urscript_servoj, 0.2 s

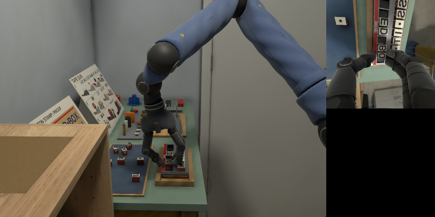R joints -18 136 16 117 -70 42 -23, 558 -476 70, -21 -1 -98, -91 38 19, 25, tips 0 -24 176, 15 23 178, -15 23 178. Torso joints 382. Base. Camera 875 383 523, -32 -90 -29, -94 34 -1
servoj([-0.3205, 2.3812, 0.2800, 2.0488, -1.2255, 0.7333, -0.4071])
rq_move(213)
set_thumb([0.000, -0.024, 0.176])
set_index([0.015, 0.023, 0.178])
set_middle([-0.015, 0.023, 0.178])
set_torso([0.382])
set_base([0.000, 0.000, 0.0000])

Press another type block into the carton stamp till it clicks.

servoj([-0.2965, 2.3719, 0.2767, 2.0480, -1.2300, 0.7472, -0.4176])
rq_move(212)
set_middle([-0.015, 0.024, 0.178])
set_base([0.000, 0.000, 0.0003])
